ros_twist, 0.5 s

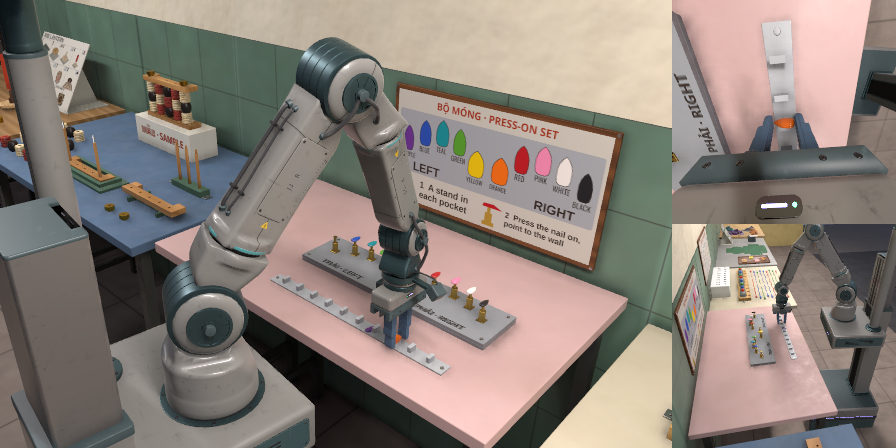R 435 -34 838, 0 0 -100, -99 -13 0, 31. Base. Camera -279 -731 1581, 56 69 -45, 78 -63 1

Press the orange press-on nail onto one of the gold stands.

twist: {linear: {x: -0.001, y: 0.001, z: 0.002}, angular: {x: 0.00, y: 0.00, z: 0.00}}
gripper: {position: 0.026}
cmd_vel: {linear: {x: 0.000, y: 0.000}, angular: {z: 0.000}}
